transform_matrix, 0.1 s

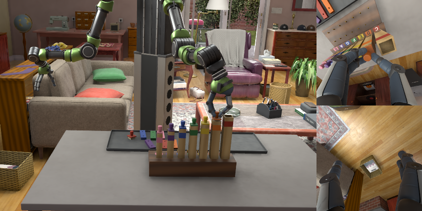R 274 -598 115, 0 0 -100, 100 0 0, 126, tips 0 -75 146, 12 74 147, -12 74 147. L 526 716 270, 2 -5 -100, -6 100 -5, 7, tips 0 11 145, 12 -13 146, -12 -11 146. Base. Camera 1790 1198 722, -81 -49 -31, -53 85 3
right matrix: 0.000 1.000 -0.002 0.274 1.000 0.000 0.000 -0.598 0.000 -0.002 -1.000 0.115; gripper: 0.126; thumb: 0.000 -0.075 0.146; index: 0.012 0.074 0.147; middle: -0.012 0.074 0.147
left matrix: -0.998 -0.059 0.019 0.526 -0.060 0.997 -0.051 0.716 -0.016 -0.052 -0.999 0.270; gripper: 0.007; thumb: 0.000 0.011 0.145; index: 0.012 -0.013 0.146; middle: -0.012 -0.011 0.146
base: 0.000 0.000 0.000

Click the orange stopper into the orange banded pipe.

right matrix: 0.000 1.000 -0.001 0.274 1.000 0.000 0.001 -0.598 0.001 -0.001 -1.000 0.115
left matrix: -0.998 -0.059 0.019 0.526 -0.060 0.997 -0.051 0.716 -0.016 -0.052 -0.999 0.264; gripper: 0.000; thumb: 0.000 -0.007 0.136; index: 0.012 0.004 0.138; middle: -0.012 0.005 0.139
